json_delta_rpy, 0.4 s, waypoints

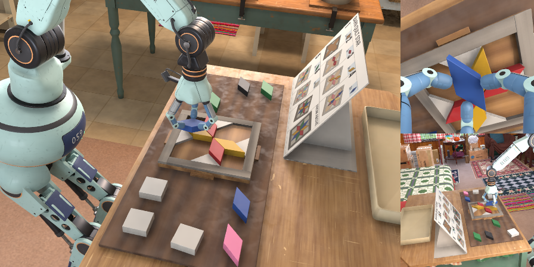R 434 -68 72, 0 0 -100, 79 62 0, 41, tips 0 -30 133, 25 13 133, -23 13 132. Base. Camera 639 -948 750, -16 77 -62, 97 23 4

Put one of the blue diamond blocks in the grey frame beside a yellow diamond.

{"arm": {"position": {"x": 6.8, "y": -21.7, "z": -10.6}, "rotation": {"roll": -0.3, "pitch": -0.2, "yaw": 13.9}, "grip": 0.19, "thumb": {"thumb_x": 0.0, "thumb_y": 2.4, "thumb_z": -1.6}, "index": {"index_x": -7.3, "index_y": -3.4, "index_z": -3.7}, "middle": {"middle_x": 6.4, "middle_y": -1.3, "middle_z": -2.8}}, "base": {"forward": -0.4, "left": 0.2, "turn_left": 0.0}}
